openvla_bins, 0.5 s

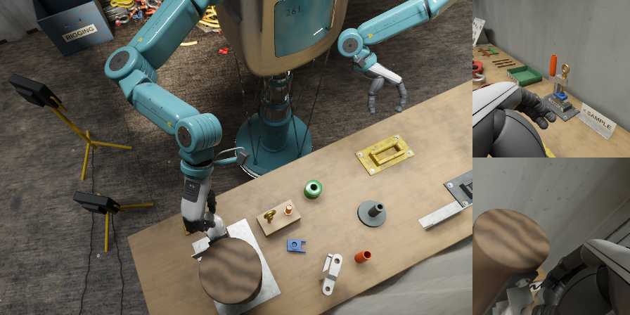R -64 137 709, 19 48 86, -42 83 -37, 19, tips 15 29 124, 21 64 125, 4 62 125. L 442 -143 910, 9 94 33, -100 8 4, 61, tips 15 -9 124, 21 -85 125, 4 -85 125. Base. Camera 1050, -8 -43 -90

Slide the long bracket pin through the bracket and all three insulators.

131 143 160 128 129 131 10 128 128 128 128 128 128 128 128 128 128 128 128 128 128 128 162 128 128 128 128 128 128 128 128 128 128 128 128
